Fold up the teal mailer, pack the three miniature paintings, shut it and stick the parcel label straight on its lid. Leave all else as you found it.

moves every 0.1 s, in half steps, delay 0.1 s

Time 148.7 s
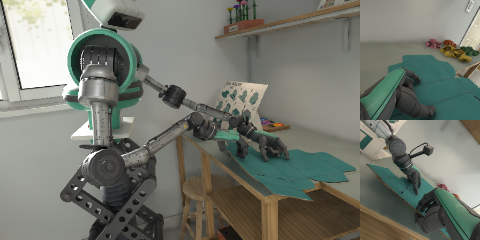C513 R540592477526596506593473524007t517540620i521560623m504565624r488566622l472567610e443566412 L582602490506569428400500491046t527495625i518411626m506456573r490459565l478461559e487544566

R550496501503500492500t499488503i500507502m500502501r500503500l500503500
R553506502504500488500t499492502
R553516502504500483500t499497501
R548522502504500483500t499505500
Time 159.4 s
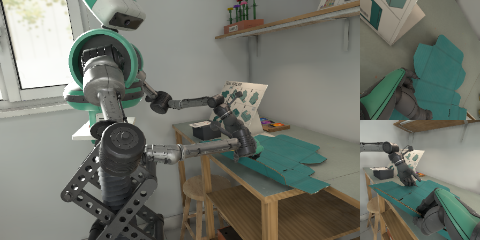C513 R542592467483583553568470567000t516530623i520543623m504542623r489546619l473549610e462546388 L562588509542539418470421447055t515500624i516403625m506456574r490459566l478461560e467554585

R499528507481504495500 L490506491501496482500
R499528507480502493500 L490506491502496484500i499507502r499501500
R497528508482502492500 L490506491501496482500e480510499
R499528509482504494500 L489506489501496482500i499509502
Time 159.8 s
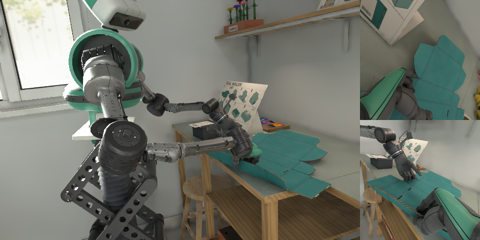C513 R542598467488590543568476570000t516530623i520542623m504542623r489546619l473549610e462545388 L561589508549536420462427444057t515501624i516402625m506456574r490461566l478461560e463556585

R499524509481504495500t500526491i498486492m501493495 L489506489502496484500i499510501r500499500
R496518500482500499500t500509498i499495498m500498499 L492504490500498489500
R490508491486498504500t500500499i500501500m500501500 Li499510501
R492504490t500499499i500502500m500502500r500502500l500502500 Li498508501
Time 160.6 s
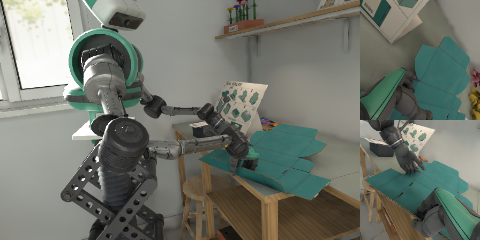C513 R540602466488594532568485572008t516524623i521547624m504547623r489550619l473553610e463543387 L560590507553532421457430443053t515501624i514408626m506457574r490460566l478461560e459558585

Rt499488501i500529499m500525503r499519503l500521500
Rt500483500i500526501m500525502r499525502l500517500 Li501503500
Rt500481499i499517502r499530501l500516500
Rt501485499m500514500r499526500l500512499 Li501502501m500499501
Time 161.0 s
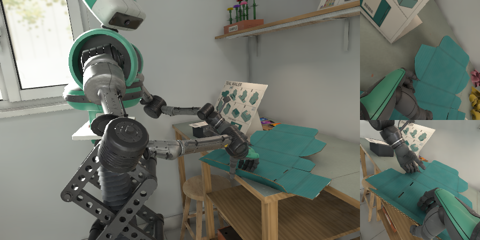C513 R540602466488594532568485572057t515504624i521578625m504575626r488575621l472576610e463543387 L560590507553532421457430443054t515501624i515407625m506457574r490460566l478461560e459558585

Rt502491499m500507500r499520499l500508499
Rt501503501i500498500m500497500r499502500l500501499
Rt501524501i500490499m500491499r500486501l500493500
Rt502540498i500483498m500487498r500482501l500492500 Li500503500
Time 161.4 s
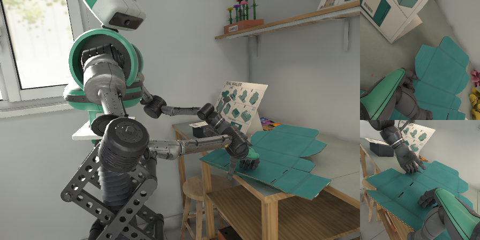C513 R540602466488594532568485572060t515502624i521578625m504576625r487587621l472581609e463543387 L560590507553532421457430443055t515501624i515406626m506456575r490460566l478461560e459558585

R499504498t503545493i500481496m500489497r500486501
R498510494499502503500t502526495i500491498m500495498
R496516491499506503500t501512497i500491499m500490499r500492500l500494500
R495520487499508503500t500501500i500498501m500492501r500485500l500489500 Li500505501m500501499
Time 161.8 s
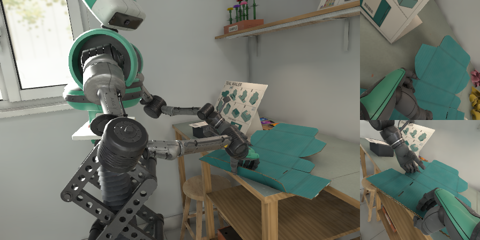C513 R540602465489594532569484571015t517533622i521560622m504565623r488578622l472574609e463543386 L560590507553532421457430443056t515501624i515404625m506456575r490460566l478461560e459558585

R495522487t499498501i500499502r499481500l500486500 L496496491505502496500i500506501
Rt499497501m500496501r499479499l500488500 L490492476510504487500i500506501
R495522489t499497501r499480498l500492500 L483488464518506480500
R494524490t499498501m500499501 L476488458521506476500i500507501
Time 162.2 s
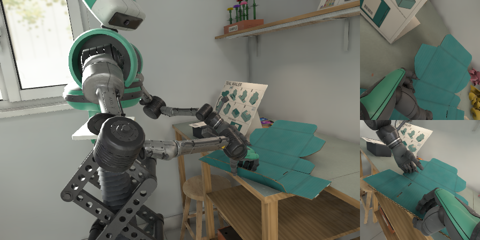C513 R540602465492594533570482569016t516528623i521560624m504558624r488571624l472560609e462542386 L558589505553533422453435441056t515501624i515403625m506457574r490460566l478461560e459558584

Rt499498501i500501501 L472488458525504472500i500509502
L469492457530502468500i501510502e469530463
Rt500499500i500501500 L468496459533496465500i501511502e460536450
Ri500501500 L468502459533492465500i501511502
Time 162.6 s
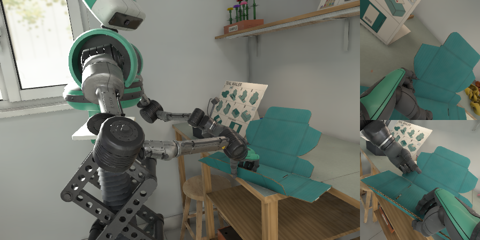C513 R540602464491594532570483569021t515523624i521561625m504557625r488559621l472557609e461542385 L553588498558537427441457431056t515501624i514403625m506457574r490460566l478461560e455562579

L469504461529490466500i501511502
Rm500501500 L467506462527492471500i501511501
R491522499503502503500t500501500 L468508465519500479500
R491524499511506495500e482504499 L472510475512510486500
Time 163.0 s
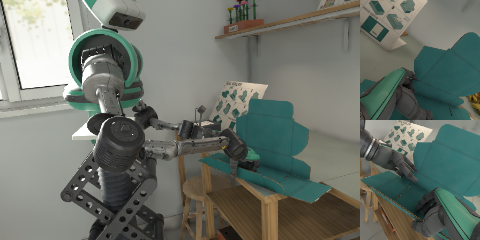C513 R540603464492594533570482569024t515521624i521561625m504558625r488558621l472557609e461542385 L546589492570537439439487422053t515501624i515408626m506457574r490460566l478461560e448568569

R489526500520508490500 L476510484503518492500i501507501
R489528500521508489500 L476510490497518499500i501506501
R490530502521508489500 L476510490489518511500i500505501
R490530502521510487500 L479508491483518522500
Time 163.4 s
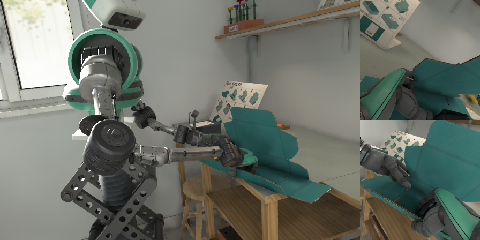C513 R540603464504590544571467562024t515521624i521561625m504558625r488556620l472557609e456543385 L542590489565535432431489428053t515501624i516408626m506457574r490460566l478461560e446567572

R490532502522510486500i500501500 L485504495480518530500i499504500e512484540
R491532504523508488500 L490502498478520535500m500499501e523478545
R493532503518506492500 L496502500482518529500i499504500e524480538
Rr500503502 L498504501490510517500i498504500
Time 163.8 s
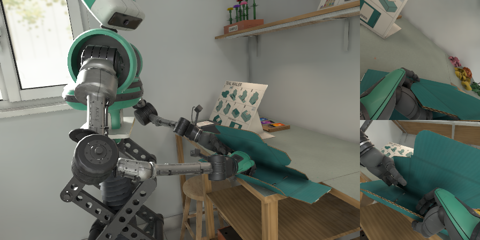C513 R540604464520580556568448551024t514521624i521562625m504558625r488557620l472557609e443554393 L538590488547535419427464442054t515501624i517406625m506457574r490460566l478461560e449564580

hold
R496528506500500506500r500503502 Li497506501
Rr499503502 Li496506501
Rr499503502
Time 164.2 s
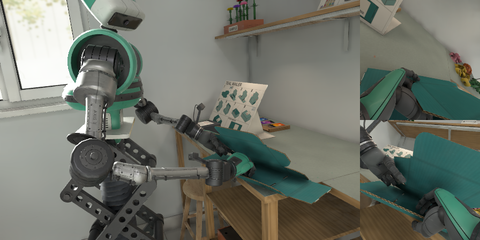C513 R539604464521579557568446550024t514521624i521562625m504559625r488559620l472557609e442555394 L538590488545535418427462443055t515501624i517405626m506457574r490460566l478461560e449563581

Rr499503502 Li495507500
R499524509499498509500r499504502 L504506498503500501500
R500520511490494517500 L506506500509492490500
R500516511478490526500 L511506500516484476500
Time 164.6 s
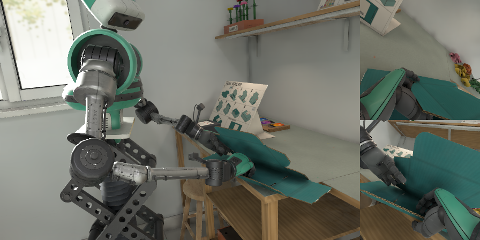C513 R539604464518581556569449552024t514521624i521562625m504559624r488560619l472557609e444553392 L538590488548536420427465441054t515501624i515406625m506457574r490460566l478461560e449564580

R499512509473486533500 L516506502521480467500
R498512505471486534500 L524502505524478469500e491516458
R497510503471488534500r500504502 L532496510517474482500
R498510501472488531500 L541490516506472498500i499502500
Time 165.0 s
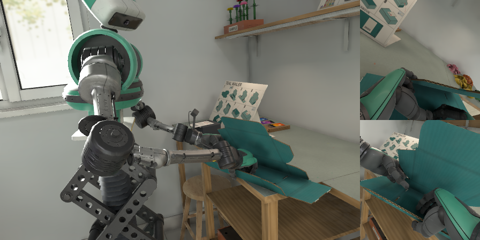C513 R540603464499592540571473565025t515521624i521562625m504560625r488560620l472557609e459541384 L542590489565536433432488428053t515501624i513410626m506456574r490460566l478461560e446568572

R496512500481492523500r500504502 L543490526489482515500i499500500m499499501
R495514498490496513500 L544490534476496525500i500499500
R493516499 L540490540468508533500i501499500
L534490540467510535500i501499500e530474552
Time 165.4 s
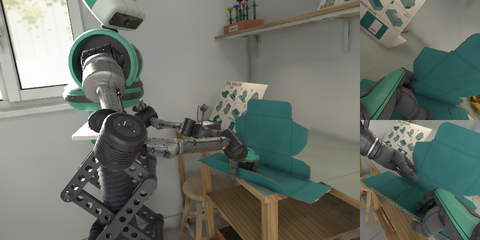C513 R540603464491594533571483569026t515521624i521562625m504562625r488562620l472557609e463540384 L551588495564537432439469427054t515501624i513408625m505456575r490460566l478461560e449567572

L525490544473510533500i501499500
L513490547478512526500i501498500
L496490549490514517500i501498500m501501499
L483488553501516508500
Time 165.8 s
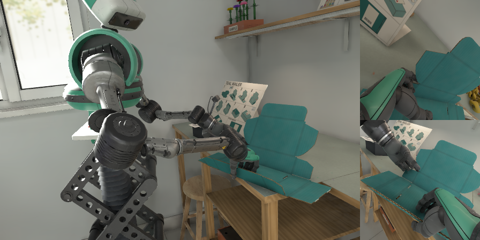C513 R540603464491594533571483569026t515521624i521562625m504562625r488562620l472557609e463540384 L553587502552536423442449437055t515501624i514407625m505456575r490460566l478461560e453562581

L469484556512520504500
L459480558522526500500
L446478559533528495500e483438585
L442480552537528491500e479436576
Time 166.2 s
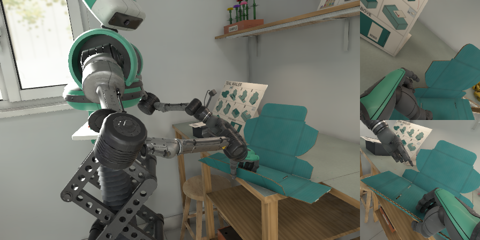C513 R540603464491594533571483569026t515521624i521562625m504562625r488562620l472557609e463540384 L544583515539547421432456441054t515501624i515406625m506457574r490460566l478461560e450551599

L459488532527518493500
L483496511
L498502501503502501500
L502502499
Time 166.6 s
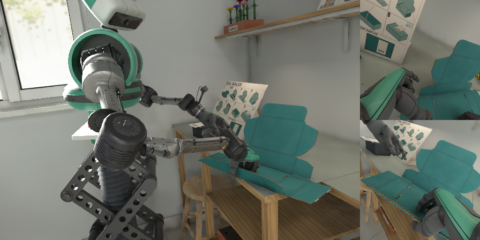C513 R540603464491594533571483569026t515521624i521562625m504562625r488562620l472557609e463540384 L539581519534555424426466442054t515501624i515406625m506457574r490460566l478461560e447546605

hold
Li501499500m500500501
Lt500503500i502496500m499499512r500501505l501500501
Lt500507500i504492500m498488533r500499525l502503513
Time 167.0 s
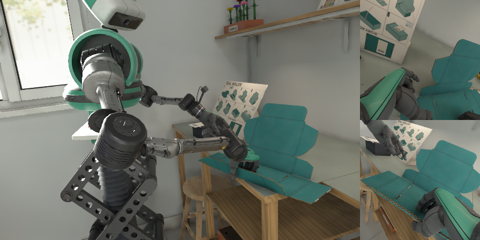C513 R540603464491594533571483569026t515521624i521562625m504562625r488562620l472557609e463540384 L539581519534555424426466442056t515502624i516405626m506457578r490460567l478461560e448546605

Lt500509499i505490499m498459546r498473550l499491538
Lt500508499m499446537r497446549l495458546
Li502497499m500457516r498438526l491439528
Lm500477501r500459504l495450505
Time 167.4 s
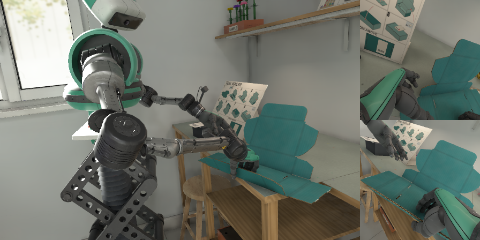C513 R540603464491594533571483569026t515521624i521562625m504562625r488562620l472557609e463540384 L539581519534555424426466442096t515511623i521395625m504406627r487412624l474424610e448546605

Lt500501500m500488499r500482497l499475494
Ll500491496
R493516499 Lt500495502i500502501m500501500r500503500l500498499
R493504499 L504510500504504500500
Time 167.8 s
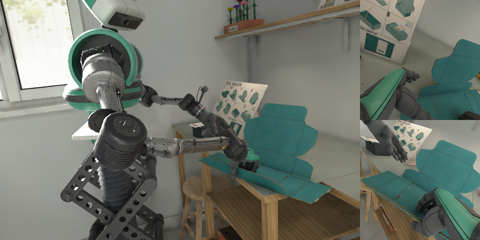C513 R540603464491594533571483569026t515521624i521562625m504562625r488562620l472557609e463540384 L539581519534555424426466442096t515511623i521397625m504395625r487395621l473400605e448546605

R495492498 L508520499508508503500t500499500i500501500m500501500r500502500l500502501
R513486490492500512500 L512526497510512504500t500496500i500504500m500504500r500505500
R537482478483500518500 L510524498510512504500t500493500i500506500m500507500r500507500l500504502
R548486469478500524500 L508526499511512506500i500504500m500511500r500505500l500503501
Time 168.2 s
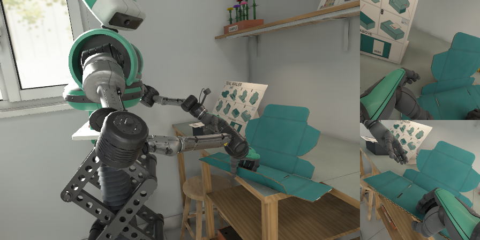C513 R542600461485595528571491570024t515521624i521562625m504558625r488565622l472557609e466539384 L540586519527561425423467445088t515505624i521403626m504401625r487402622l472402606e450546604

R548490469478500524500 L510526498511512506500t500493500i500505500m500506500r500506500l500504502
R532500478485500515500 L510528498511512506500t500494500i500509500m500505500l500507503
R513514490 L510526498510510504500t500493500i500510500m500507500r500506500l500509502
R499526498 L507526497510510504500t500494500i501510500m500511500r500510500l500510502
